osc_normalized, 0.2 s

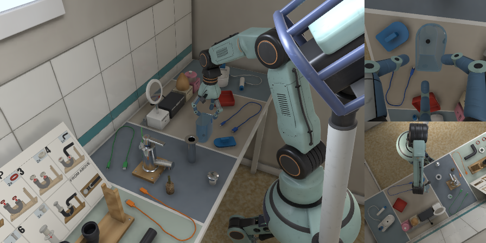R 299 -270 113, 2 5 -100, 75 -66 -2, 65, tips 0 -41 142, 35 20 142, -35 20 143. Base. Camera 198 724 855, 17 -77 -62, -98 -19 -3

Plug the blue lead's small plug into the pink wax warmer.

[-0.103, -0.127, 0.016, 0.073, -0.049, 0.137, 0.40, 0.000, 0.066, -0.047, -0.050, -0.029, -0.039, 0.051, -0.029, -0.042, 0.000, 0.000, 0.000]
